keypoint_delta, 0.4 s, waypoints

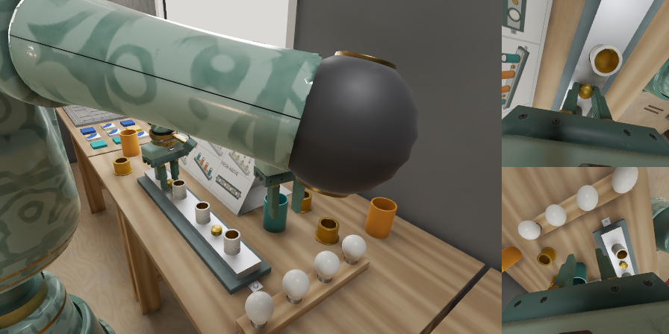R 71 350 488, 1 100 0, -91 1 -42, 38. L -208 451 740, 1 100 0, -69 1 -73, 24. Base. Camera 1298, 1 48 88, 100 -2 0

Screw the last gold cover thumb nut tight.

R500500500 L500500500490501489511501511 B500500500
